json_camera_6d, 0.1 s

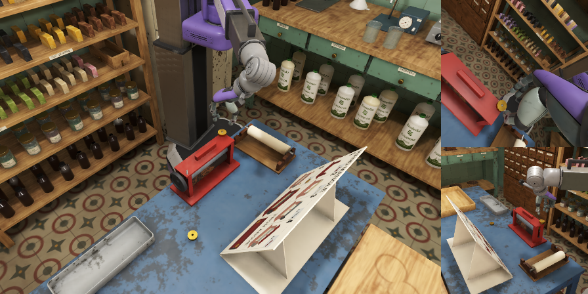R 10 -92 989, 2 71 70, -85 -36 38, 40, tips 15 20 122, 24 75 123, 7 75 123, -8 32 78, -18 32 71. Base. Camera 852, 2 -69 -72
{"arm": {"position": [0.010, -0.092, 0.989], "rotation": [-0.526, 0.603, -0.600, -0.851, -0.358, 0.385], "gripper": 0.040, "thumb": [0.015, 0.020, 0.122], "index": [0.024, 0.075, 0.123], "middle": [0.007, 0.075, 0.123], "ring": [-0.008, 0.032, 0.078], "little": [-0.018, 0.032, 0.071]}, "base": [0.000, 0.000, 0.000]}

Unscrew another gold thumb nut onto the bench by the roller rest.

{"arm": {"position": [0.004, -0.088, 1.000], "rotation": [-0.612, 0.565, -0.554, -0.791, -0.427, 0.438], "gripper": 0.041, "thumb": [0.015, 0.020, 0.122], "index": [0.024, 0.076, 0.123], "middle": [0.007, 0.075, 0.123], "ring": [-0.008, 0.031, 0.078], "little": [-0.018, 0.033, 0.071]}, "base": [0.000, 0.000, 0.000]}
